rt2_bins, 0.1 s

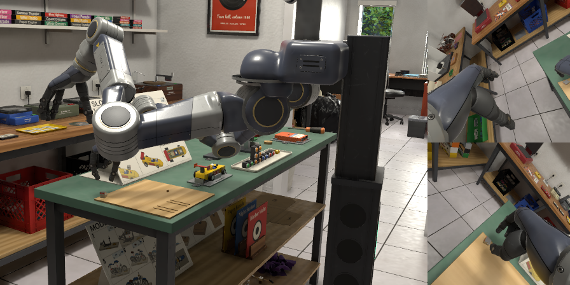R 600 -1 72, 3 0 -100, 99 15 3, 15, tips 15 26 124, 16 68 126, 6 44 75, -10 40 66, -21 39 60. L 586 177 275, 0 0 -100, -100 0 0, 96, tips 15 12 123, 21 -106 124, 4 -106 125, -13 -107 122, -28 -104 102. Base. Camera -180 1237 499, 33 -92 -21, -94 -34 4

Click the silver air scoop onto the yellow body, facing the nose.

0 128 128 128 128 128 128 216 128 128 128 128 128 128 128 128 128 128 128 128 128 128 128 128 128 128 128 128 128 0 128 128 128 128 128 128 128 128 128 128 128 128 128 128 128 128 128 128
